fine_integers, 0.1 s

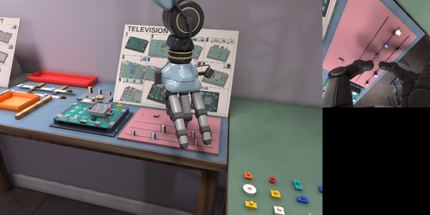R 578 -377 42, -1 0 -100, -89 -46 0, 12, tips 0 -18 157, 30 125 157, 0 17 160, -30 125 157. Camera -27 -426 379, 89 14 -43, 16 -99 2
57825,-37702,4210,-26858,16291,96,1179,0,-1845,15731,3034,12450,15650,0,1664,15990,-3034,12483,15680

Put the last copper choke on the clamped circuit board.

57883,-38415,2792,-26481,17026,19,1213,0,-1878,15744,3034,12455,15644,0,1674,15982,-3034,12520,15706
